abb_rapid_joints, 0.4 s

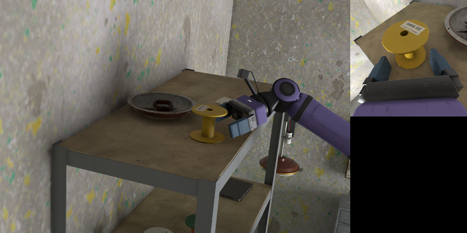R joints 35 -28 31 88 65 64 133, 567 199 435, 64 69 -33, 73 -68 0, 91. Camera 253 1443 881, 32 -89 -32, -93 -36 7
MoveAbsJ [34.7,-27.8,31.5,87.7,65.3,63.6,133.1], vmax, fine, tool0;
g_MoveTo 91.1;

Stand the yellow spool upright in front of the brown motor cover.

MoveAbsJ [36.9,-25.3,37.6,85.4,63.8,59.7,134.7], vmax, fine, tool0;
